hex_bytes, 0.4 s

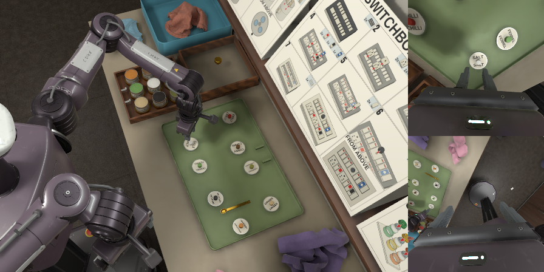R -145 836 201, 0 100 0, -58 0 -81, 110. L -35 1249 706, 0 100 0, -41 0 -91, 30. Base. Camera 1327, 1 87 49, 100 -1 0

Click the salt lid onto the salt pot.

7FC7FE7FE80080080000083985489A800800800BB2800800800
